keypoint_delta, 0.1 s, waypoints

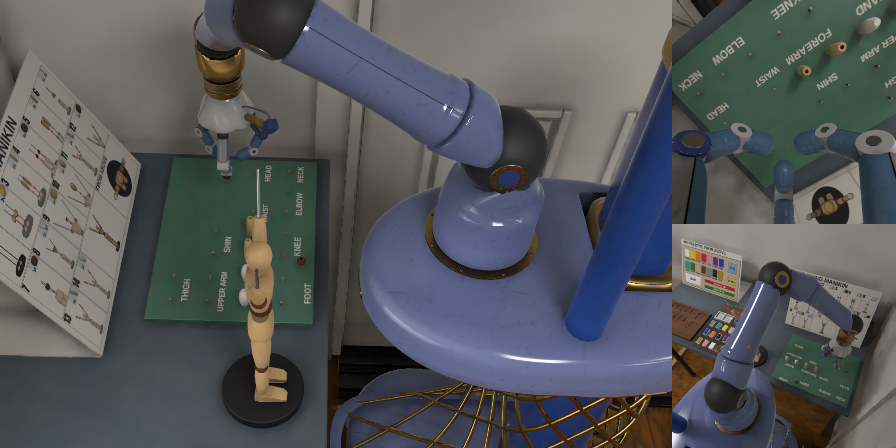R -130 1038 1052, 4 100 -8, -90 0 -44, 21, tips 0 -19 132, 16 9 132, -16 9 132. Base. Camera 1160, 3 75 66, 100 -5 0

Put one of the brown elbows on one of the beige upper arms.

R495542530490500511499501512i500500500m500500500 B500501500
